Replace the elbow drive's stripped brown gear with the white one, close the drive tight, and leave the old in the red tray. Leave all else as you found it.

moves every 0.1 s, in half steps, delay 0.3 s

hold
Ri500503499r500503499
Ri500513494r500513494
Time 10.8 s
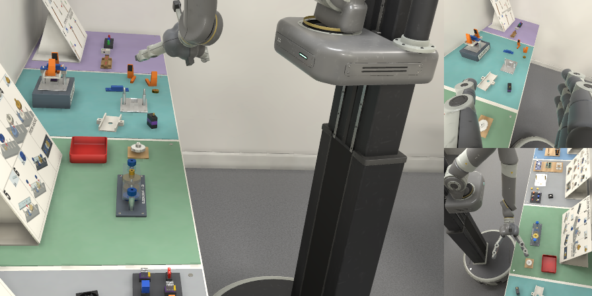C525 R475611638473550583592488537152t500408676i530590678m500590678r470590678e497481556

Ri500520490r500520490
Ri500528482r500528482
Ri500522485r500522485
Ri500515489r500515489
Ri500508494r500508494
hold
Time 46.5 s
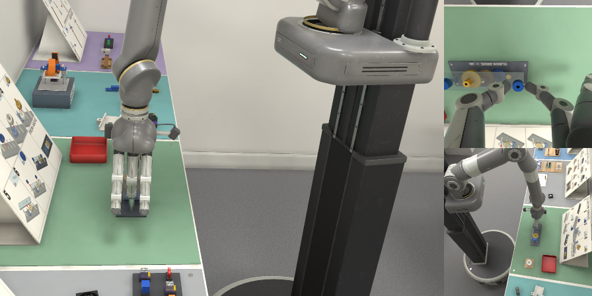C525 R462665541500600500499500400024t500475676i530622660m500522678r470624657e484500555

R500500498500492500500t500506497i500495505m500490496r500501499
R500500498498466500500t500511496i500493506m500483494r500496503
R502500498500440500500t500511496i500493506r500493506
R502498500500412500500t500512496i500492506r500493505
R504498500500394500500i500492506r500495504
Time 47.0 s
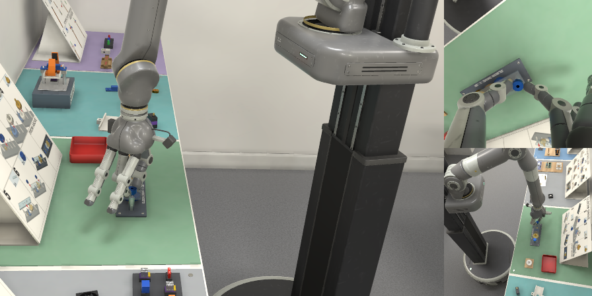C525 R462665541500600501461500408019t500478676i530624658m500519677r470620661e485500552

R504498500500388500500i500492506r500496503
R504498500500388500500i500492505m500485494r500494504
R504500500500390500500i500492505r500497502
R504500502500390500500
R502498504500390500500i500493504r500499501e493506536
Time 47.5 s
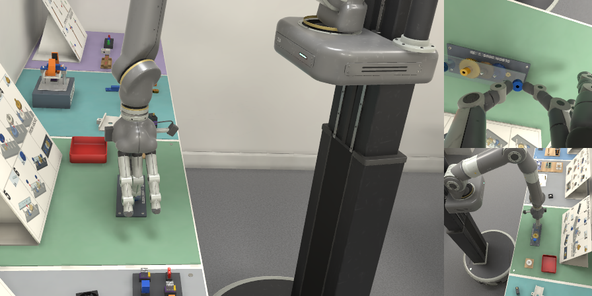C525 R462665541500600500544500410016t500478676i530612667m500518677r470611668e483500558

R502498504500392500500
R502498504500394500500
R502500504500396500500i500497501r500501499
R502500504500396500500e490522564
R502500504500402500500t500509497m500489496r500501499e487536590
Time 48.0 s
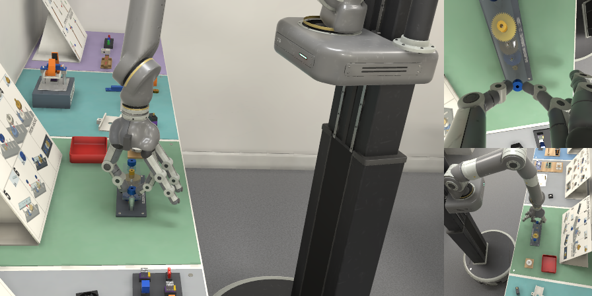C525 R463665541500600500600500507016t500478676i530601674m500518677r470607671e480503570

R500498504500420500500t500503499i500501500m500496499e492526566
R500498504500442500500t500499500i500502499m500501500r500499501
R500500502500468500500t500498500m500502500
Rt500497500m500503500
Rt500497500m500503500
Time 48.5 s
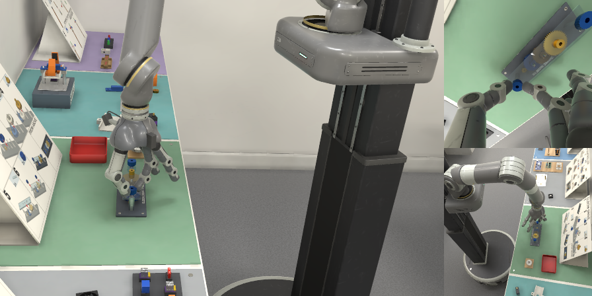C525 R463665541500600500561500579017t500478676i530599675m500518677r470607670e478508585

hold
hold
R500498498500524500500i500507496m500502500r500505497
R500498498500550500500i500514491r500507495
R502500498500572500500i500516490r500513490e505482454
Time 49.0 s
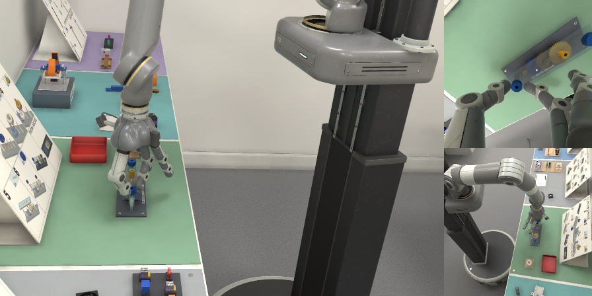C525 R462665542500600500550500587024t500474676i530600674m500522678r470606671e478508586

R502500498500592500500i500515490m500501501e512468416
R498498496500602500500i500511492r500509493e512472424
R498498498500604500500i500507494m500501500
R498498502500606500500i500504496r500505496
R500500502502606500500i500504496r500505496
